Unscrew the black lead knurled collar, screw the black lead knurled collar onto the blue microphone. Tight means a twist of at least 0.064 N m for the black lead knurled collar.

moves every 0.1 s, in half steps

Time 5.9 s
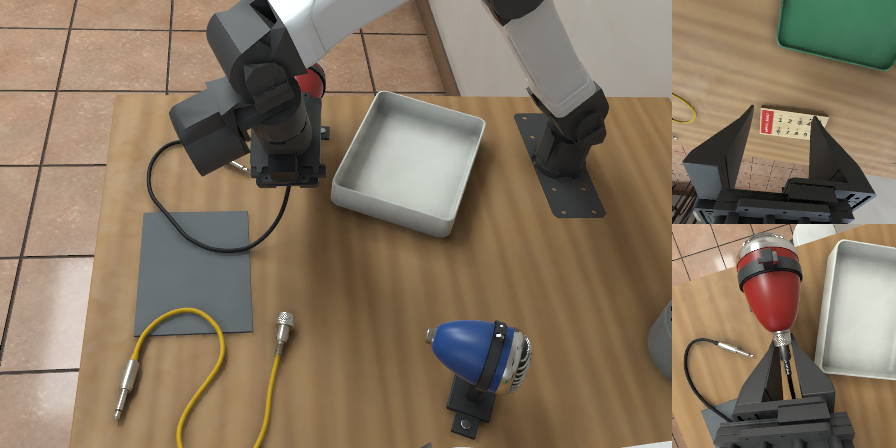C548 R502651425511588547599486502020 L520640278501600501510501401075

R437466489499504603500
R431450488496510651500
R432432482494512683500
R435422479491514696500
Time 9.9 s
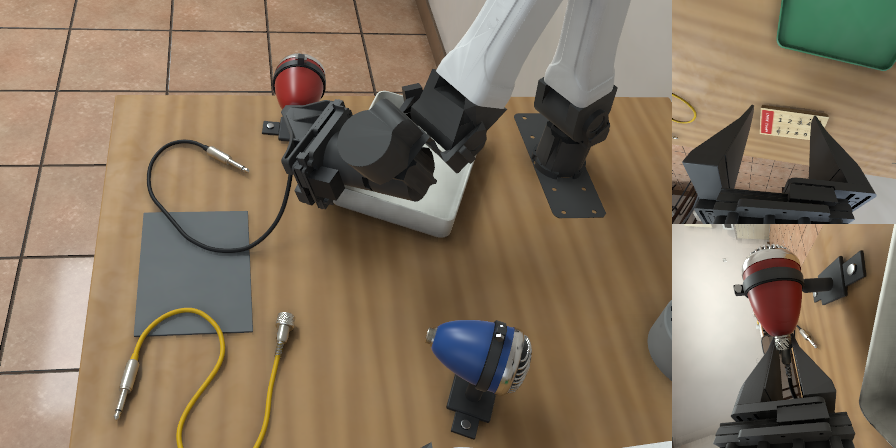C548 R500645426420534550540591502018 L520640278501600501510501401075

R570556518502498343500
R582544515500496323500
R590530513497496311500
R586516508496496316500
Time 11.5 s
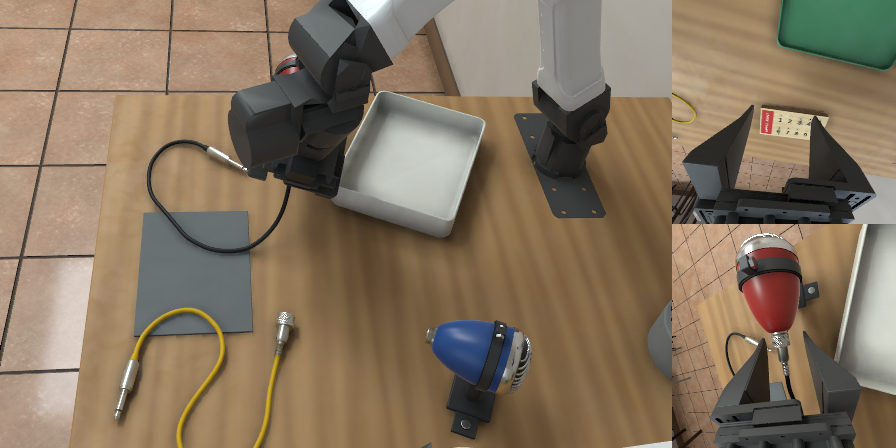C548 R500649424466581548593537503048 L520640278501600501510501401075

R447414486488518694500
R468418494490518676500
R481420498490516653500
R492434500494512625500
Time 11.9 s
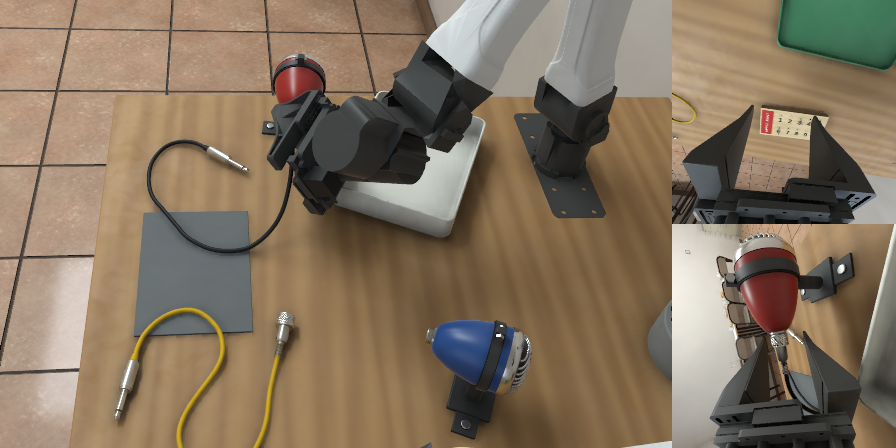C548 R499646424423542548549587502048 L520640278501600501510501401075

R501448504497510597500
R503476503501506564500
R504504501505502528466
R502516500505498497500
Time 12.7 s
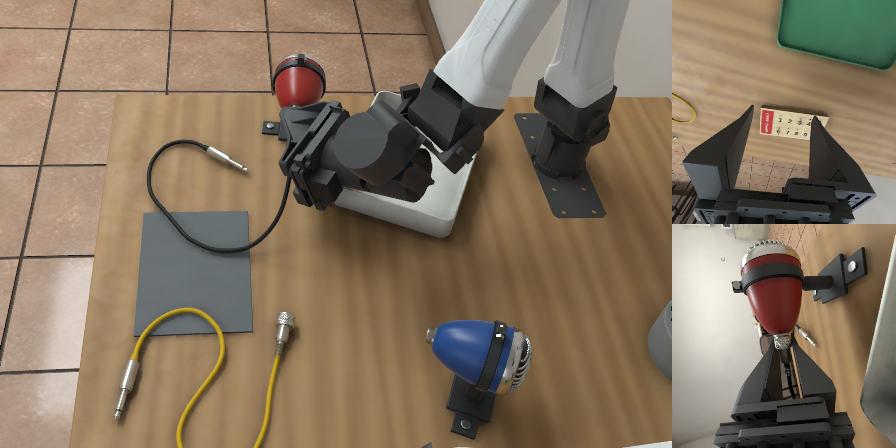C548 R499645425419531550537593502018 L520640278501600501510501401075

R572554515501498345500
R584542514500498327500
R592530512498496315500
R587514509497498320500
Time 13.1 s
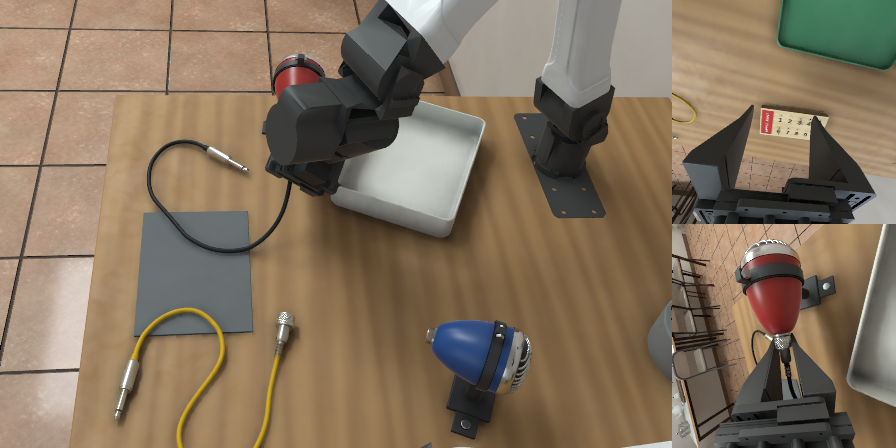C548 R499648425451573548583555503018 L520640278501600501510501401075

R575504504494498335500
R545502499494500376500
R511500495496500427530
R474490488497502505500
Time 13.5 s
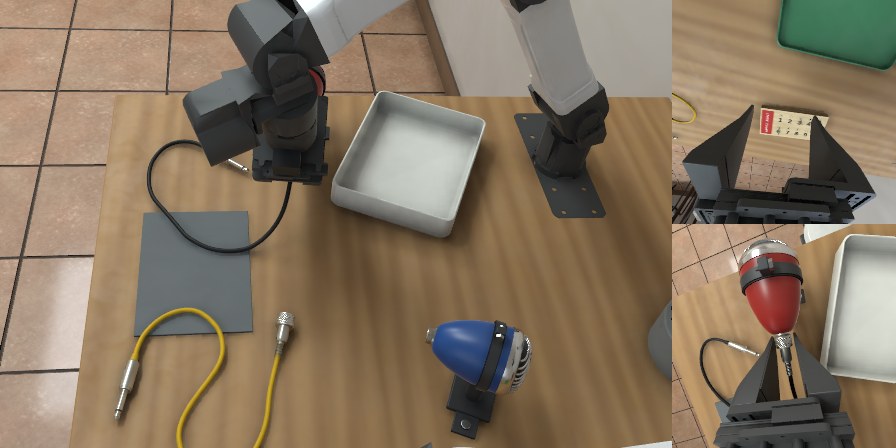C548 R501650424502589546600497501036 L520640278501600501510501401075

R442478483498504577500
R438464484499508630500
R438442482497512670500
R442420481493514689500
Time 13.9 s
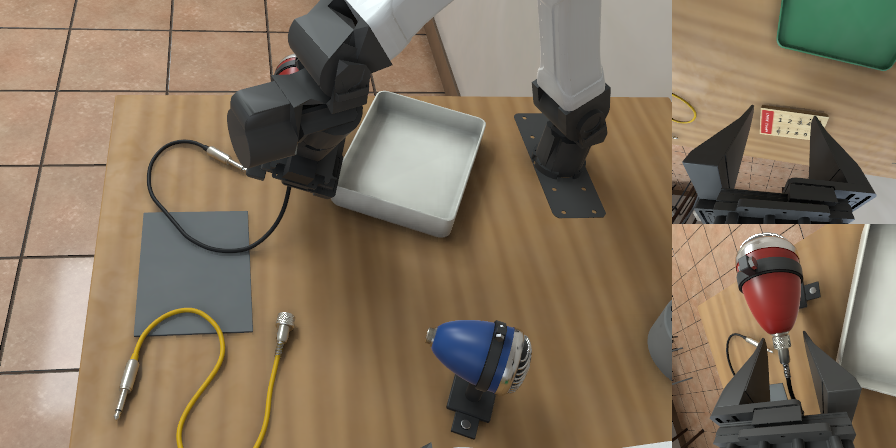C548 R500649424466581548593537503048 L520640278501600501510501401075

R449412484490518692500
R467416492490518676500
R483422496490516653500
R494436499494512625500
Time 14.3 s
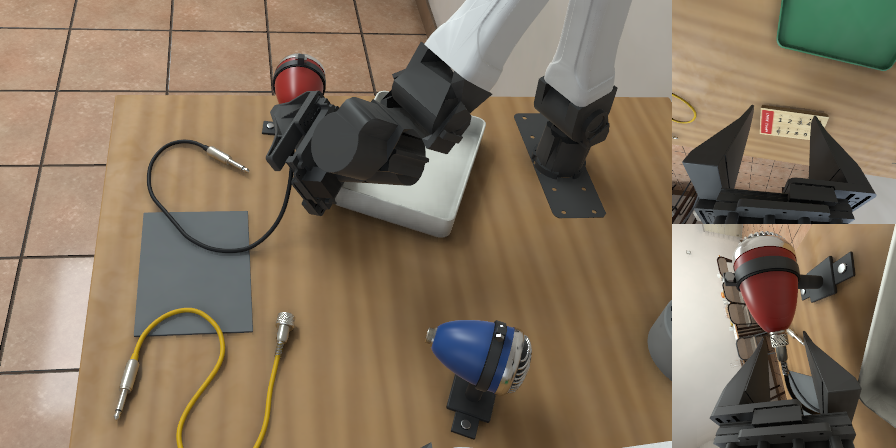C548 R499646424423542549549587502048 L520640278501600501510501401075

R501448504497508597500
R503476503501506564500
R507504504505502528466
R505516503505498495500
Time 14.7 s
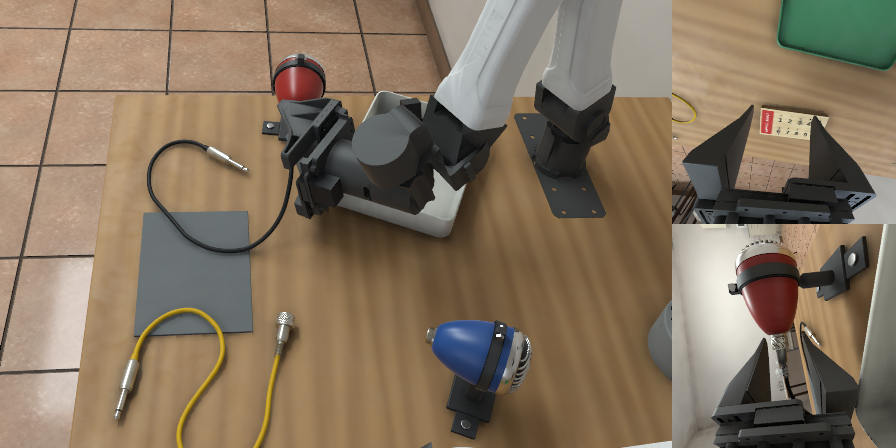C548 R500645425416519550523597502035 L520640278501600501510501401075

R504522501501496469500
R518534508502496434500
R538550513502498399500
R557554515502498368500
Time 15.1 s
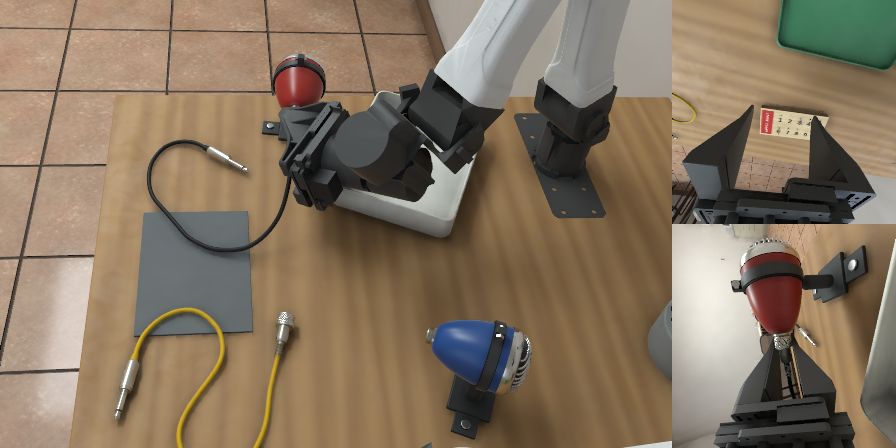C548 R499646425420535549542591502018 L520640278501600501510501401075

R574554517503498345494
R586544516500498327500
R592530514498498315500
R587514511499498319500
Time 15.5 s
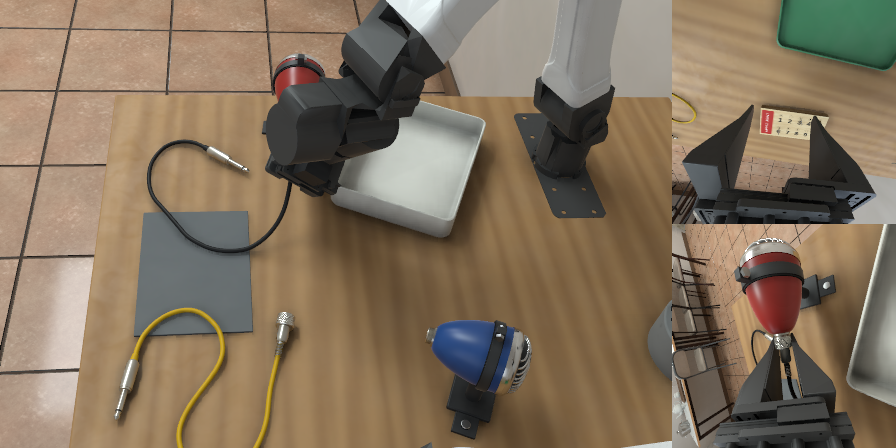C548 R500649425457577547588547503018 L520640278501600501510501401075

R576504506496500334500
R546500501494500376500
R516500500495500421500
R506498499
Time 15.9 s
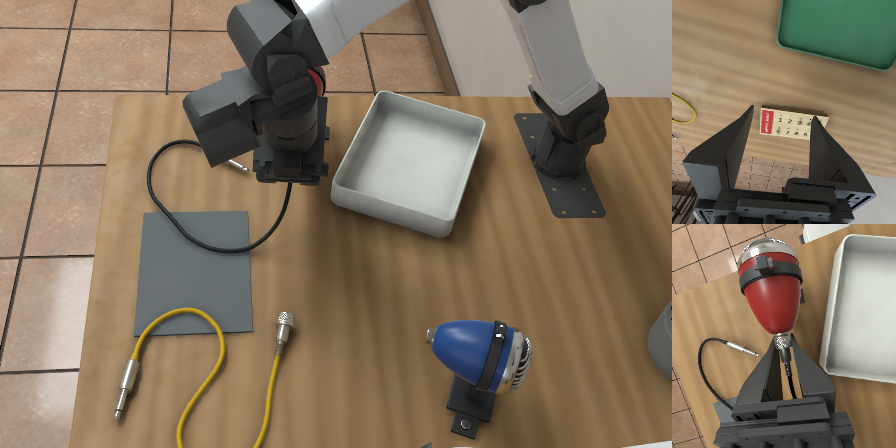C548 R502650425505589546600494501018 L520640278501600501510501401075

hold
R499498496
hold
hold
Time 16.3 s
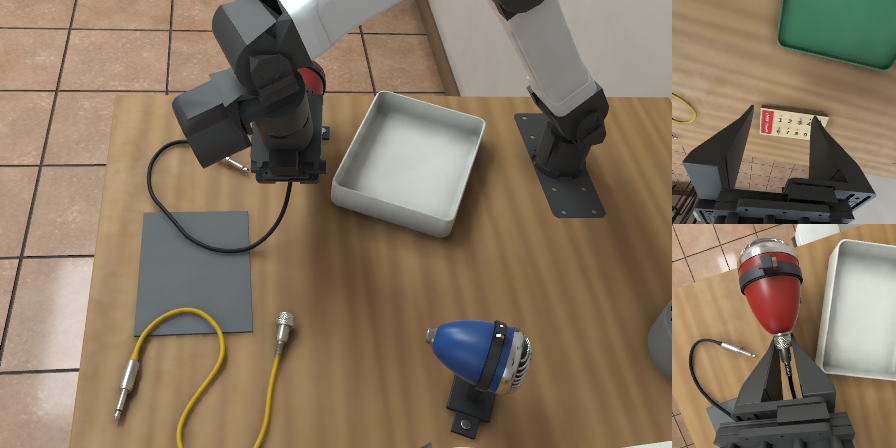C548 R502650425509589545599489502018 L520640278501600501510501401075

R466486488499502548530
R440474482501506597500
R429456480501510646500
R429432478497514680500
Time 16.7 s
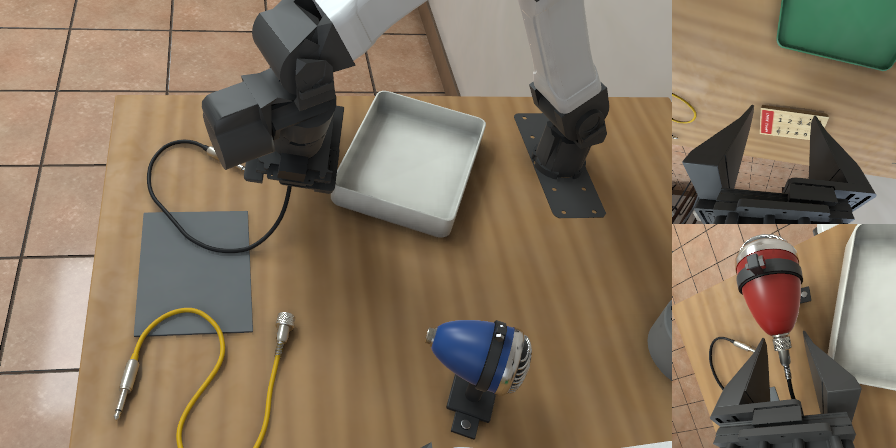C548 R501650425483586548598518502048 L520640278501600501510501401075

R435420477493516695500
R449416484488518694500
R467420492490518676500
R483424498490514653500
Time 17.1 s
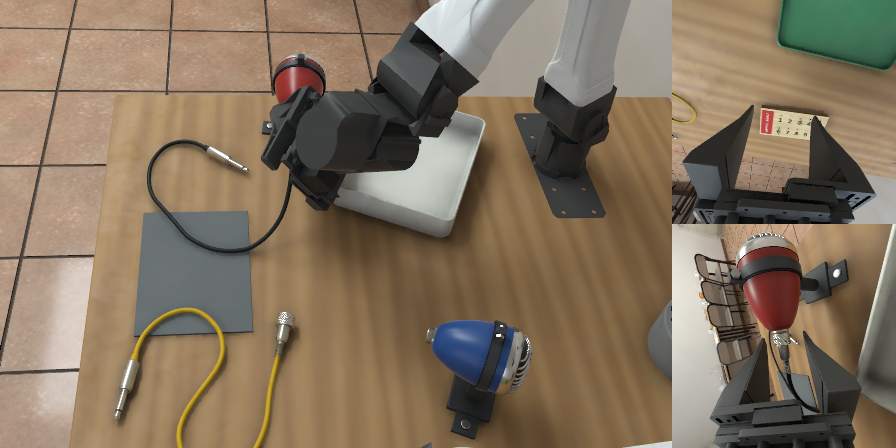C548 R499646424434557548566575502048 L520640278501600501510501401075

R492434502494512625500
R501448504497508597500
R505474503501506564500
R506504501505502528466
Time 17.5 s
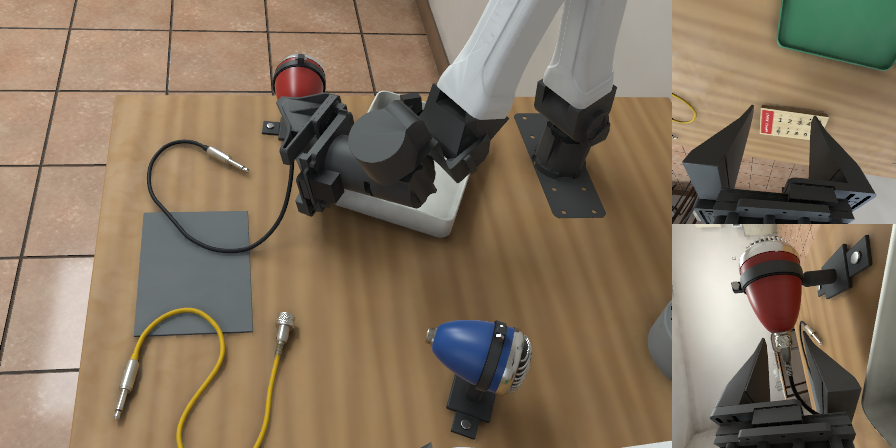C548 R500644425416522550527596501048 L520640278501600501510501401075

R504516499505498497500
R502522500501496469500
R516540506500496434500
R536550514502496399500
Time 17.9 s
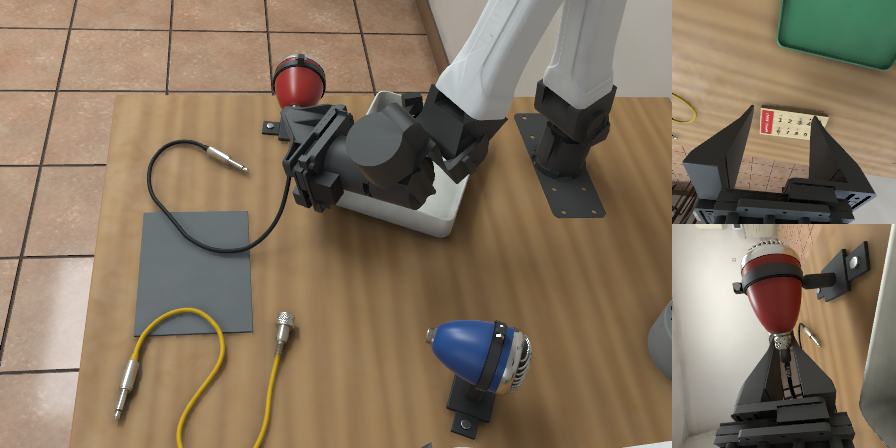C548 R499645425418527550532595502018 L520640278501600501510501401075

R553556516502498368500
R570554518501498345494
R582544517500498325500
R590530513498498315500
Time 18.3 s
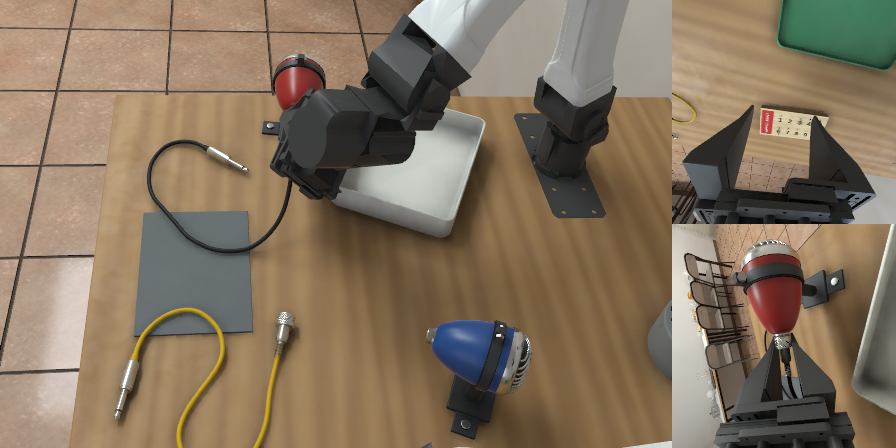C548 R499647425438562548572570503018 L520640278501600501510501401075

R584518508496498318500
R573506503494498335500
R545504499494500376500
R511504493495500429530
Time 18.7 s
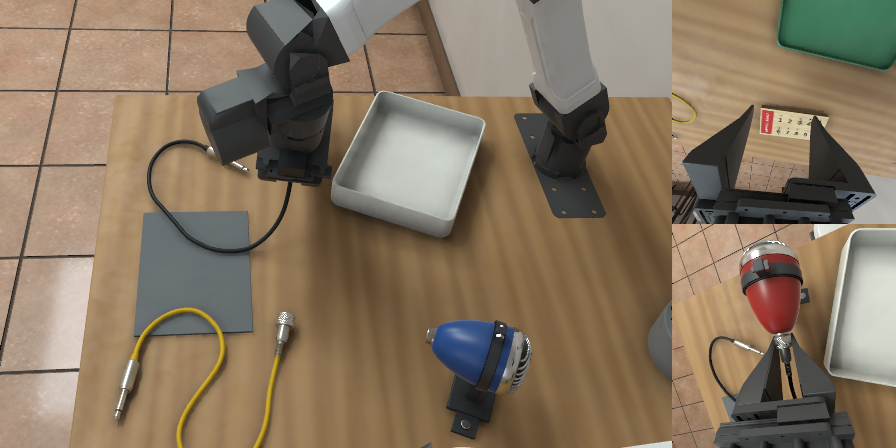C548 R501650425498588547600501502019 L520640278501600501510501401075

R474494486495502505500
R442480481498504577500
R438466482499510628500
R438440482496512668500
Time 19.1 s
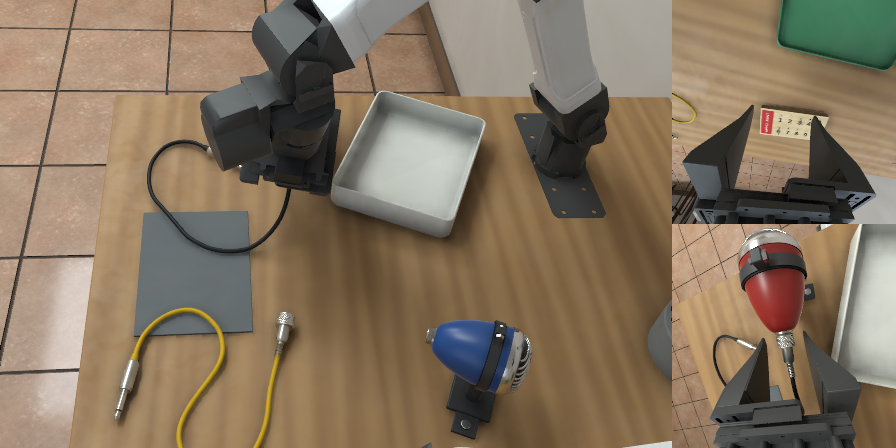C548 R500651424482586548598520502048 L520640278501600501510501401075

R442420481493514689500
R451412485490516692500
R468416494490518676500
R483424498490516653500
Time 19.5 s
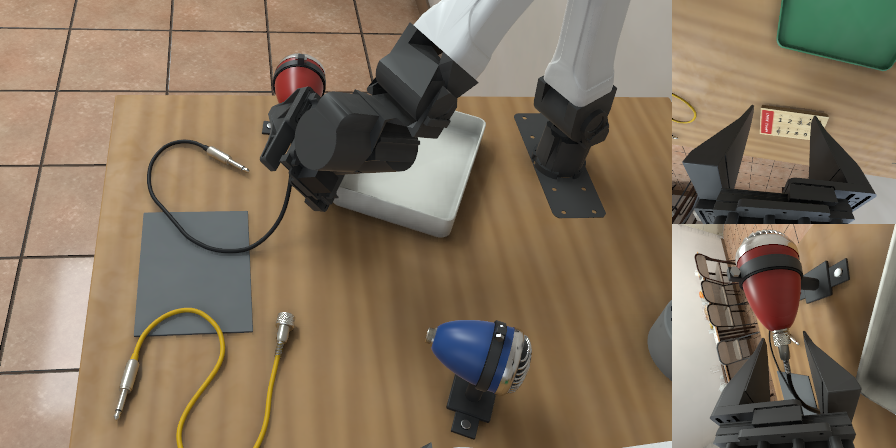C548 R499646424429552548560580502048 L520640278501600501510501401075

R494436501494512625500
R503450503495508598500
R505476503501506562500
R507504502505502528466
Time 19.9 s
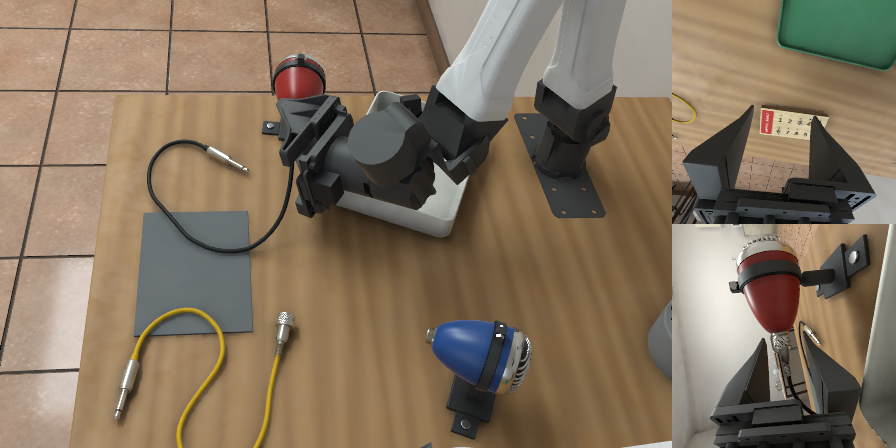C548 R500645425416521550525597502048 L520640278501600501510501401075

R504516501505498497500
R504524499503496468500
R518542506502496432500
R538554513502496399500
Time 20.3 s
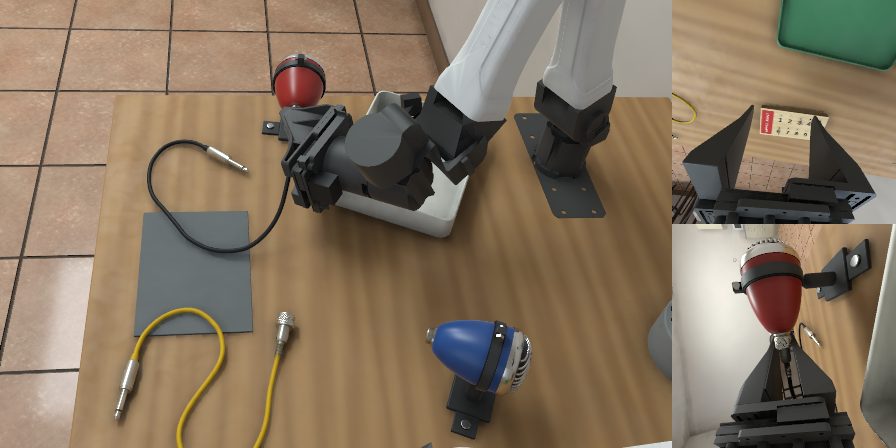C548 R499645425417523550528596502018 L520640278501600501510501401075

R556558517502498368500
R575556519500498343494
R584546516500498323500
R592530512497496313500
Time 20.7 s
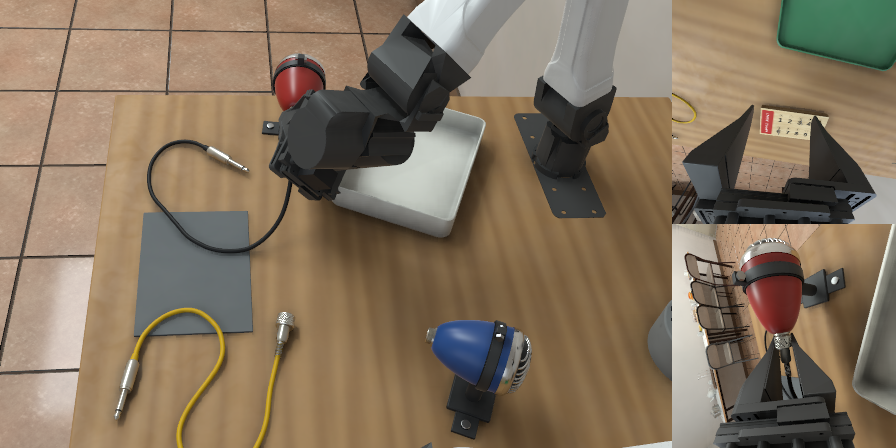C548 R499648425444567548578563503018 L520640278501600501510501401075

R588516507496498318500
R575504504494498335500
R547504499494500376500
R517506494495500421500
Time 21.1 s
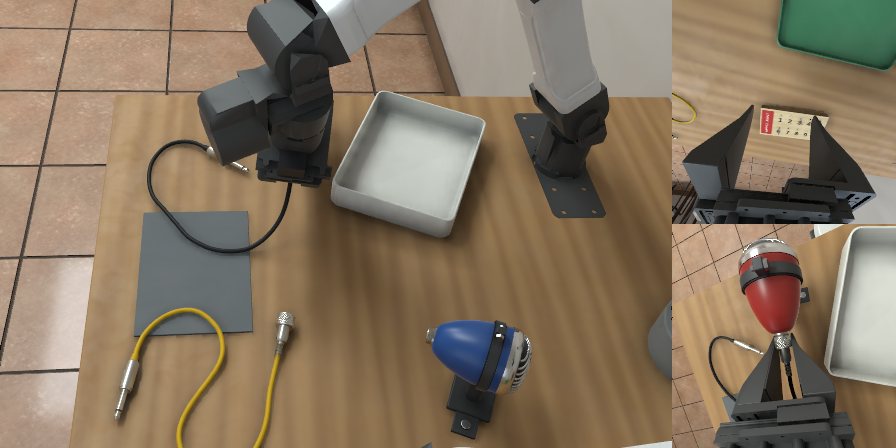C548 R501650425498589546600502502018 L520640278501600501510501401075

R506504492
R500502492
hold
hold
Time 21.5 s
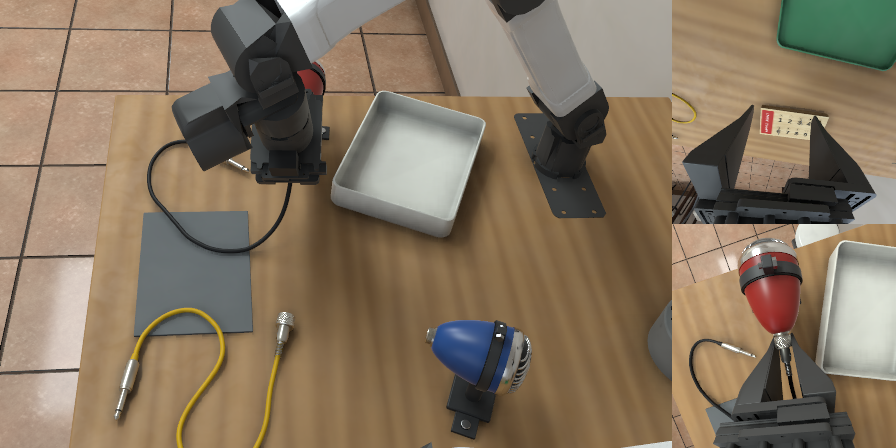C548 R502650425509588546599489502018 L520640278501600501510501401075

R491500490497500505530
R465492484497502548500
R437478477497506597500
R430458476497510647500
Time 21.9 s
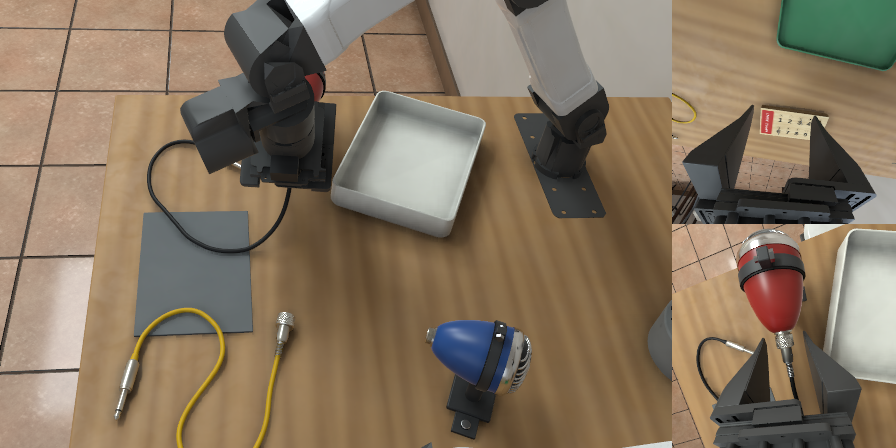C548 R501651424502588547600497502048 L520640278501600501510501401075

R430432476495512678500
R437416478493516695500
R451414485490518694500
R466420494490518676500
